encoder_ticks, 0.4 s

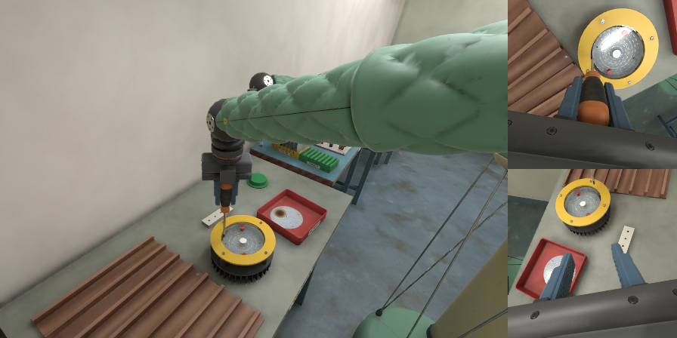R joints 43 46 -44 91 96 -72 -58, 833 -241 266, 7 71 -70, 99 -10 0, 50. L joints 94 20 -117 79 99 -66 -23, 888 40 240, -1 0 -100, -98 -19 1, 27. Torso joints 889. Base. Camera 840 552 658, -2 -85 -53, -100 -3 9
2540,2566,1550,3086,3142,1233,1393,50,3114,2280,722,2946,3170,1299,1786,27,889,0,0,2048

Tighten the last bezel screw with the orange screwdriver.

2543,2566,1550,3090,3141,1232,1399,50,3111,2204,722,2890,3194,1299,2052,0,885,0,0,2048
